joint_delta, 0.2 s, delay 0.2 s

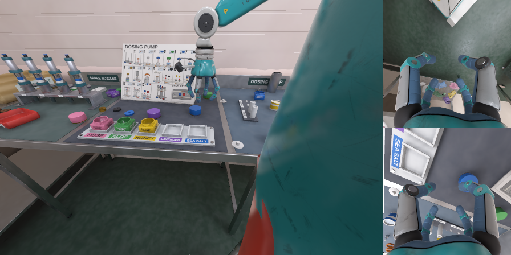R joints 65 95 -87 111 -88 62 -73, 368 -477 105, 1 0 -100, 22 -98 0, 59, tips 0 -36 123, 37 0 123, 0 36 123, -36 0 123. L joints 72 64 -77 132 -98 81 -97, 333 217 136, 1 0 -100, -100 1 -1, 59, tips 0 36 123, 36 0 123, 0 -36 123, -36 0 123. Torso joints 493. Base. Head -54 34. Camera 128 -72 283, 48 -67 -57, -81 -58 0

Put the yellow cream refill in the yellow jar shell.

R424668476492579427367501t500500500i500500500m500500500r501500500 L500500500500499500500501t500500500i500500500m500500500r500500500 B500500500
